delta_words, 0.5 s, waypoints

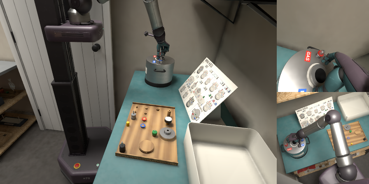R 185 394 1212, 4 100 1, 50 -3 87, 79, tips 15 0 124, 24 94 125, 7 94 125, -10 40 66, -21 39 60. Base. Camera 1394, 2 51 86, 100 -4 0

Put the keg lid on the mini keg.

R left 1 down 3 away 2 ccw 10t500500500i500500500m500500500r500500500l500500500 B500500500
